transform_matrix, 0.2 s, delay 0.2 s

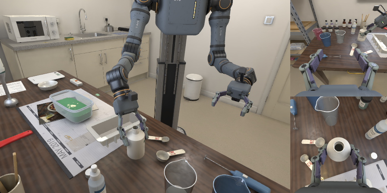R 692 -252 103, 59 31 -75, 46 -89 0, 62. L 617 87 179, 71 -64 -28, -67 -74 0, 92. Camera 1157 -243 501, -89 4 -45, 3 100 2
right matrix: 0.667 0.460 0.585 0.692 0.343 -0.888 0.307 -0.252 0.661 -0.004 -0.751 0.103; gripper: 0.062
left matrix: 0.211 -0.669 0.713 0.617 -0.189 -0.743 -0.642 0.087 0.959 0.001 -0.283 0.179; gripper: 0.092

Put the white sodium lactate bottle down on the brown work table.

right matrix: 0.674 0.450 0.586 0.692 0.339 -0.893 0.296 -0.255 0.656 -0.001 -0.755 0.066; gripper: 0.053
left matrix: 0.210 -0.669 0.713 0.617 -0.187 -0.743 -0.642 0.088 0.960 0.002 -0.282 0.179
